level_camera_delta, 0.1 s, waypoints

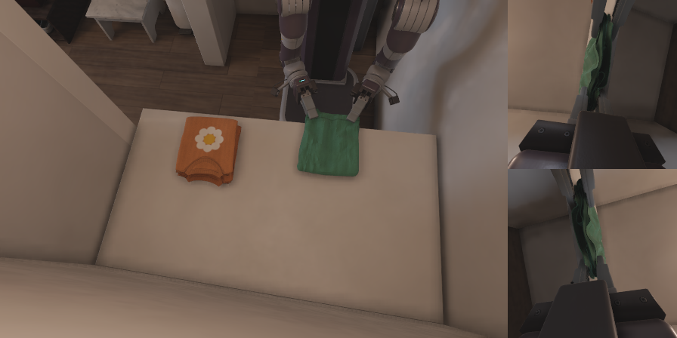R 105 901 500, 29 12 -95, -2 -99 -13, 19. L 224 901 482, -54 12 -83, 2 99 14, 20. Base. Camera 916, -9 94 34, 100 9 0

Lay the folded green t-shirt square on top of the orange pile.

R500502500501500500492 L500501499499500500492
